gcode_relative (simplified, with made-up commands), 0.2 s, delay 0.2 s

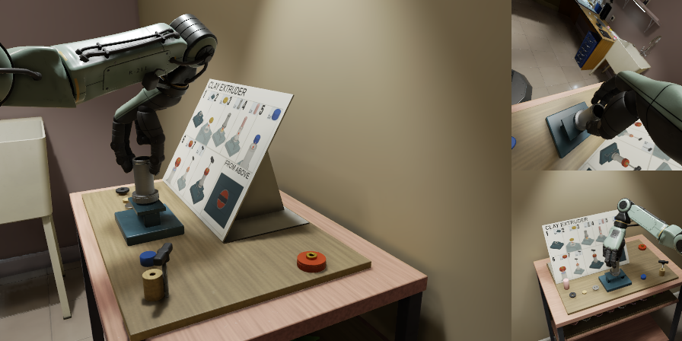R 439 406 149, 1 2 -100, -80 61 0, 39, tips 19 27 148, 31 85 150, 9 85 150, -13 48 80. Camera 544 -419 376, 14 95 -29, 99 -15 -1

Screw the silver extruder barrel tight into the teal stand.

G91 G1 X0.1 Y0.3 Z-0.6 A-0.2 B0.1 C1.8 S27.7
M100 (thumb) 0.1 -1.5 0.1
M100 (index) 0.0 -2.8 0.0
M100 (middle) 0.0 -3.0 0.0
